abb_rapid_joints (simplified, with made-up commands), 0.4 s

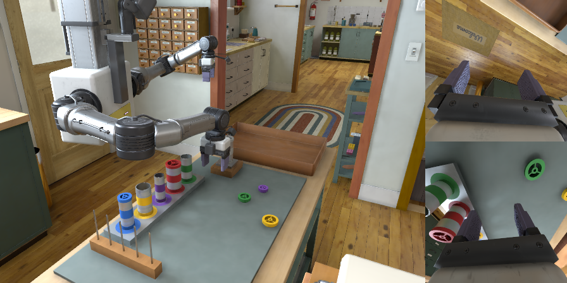R joints 94 35 -98 102 -87 84 -8, 518 -138 972, -1 0 -100, 96 -27 -1, 65. L joints -7 89 34 113 100 -115 24, 345 516 1135, 0 0 -100, 0 -100 0, 94. Torso joints 458. Base. Camera 729 -1152 1513, -19 90 -40, 98 21 0
T_ROB_R: MoveAbsJ [94.3,35.1,-97.6,102.3,-87.2,84.2,-7.8], v10, fine, tool0;
T_ROB_R: g_MoveTo 65.3;
T_ROB_L: MoveAbsJ [-7.0,89.0,34.3,112.5,100.1,-115.5,24.4], v10, fine, tool0;
T_ROB_L: g_MoveTo 94.0;
Set_torso [458.0];
Set_base [0.0,0.0,0.0];

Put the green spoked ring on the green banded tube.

T_ROB_R: MoveAbsJ [89.7,26.1,-99.9,79.0,-88.1,80.1,-11.4], v300, fine, tool0;
T_ROB_L: MoveAbsJ [-7.1,88.8,34.4,112.6,100.0,-115.5,24.4], v10, fine, tool0;
Set_base [0.1,0.1,0.0];
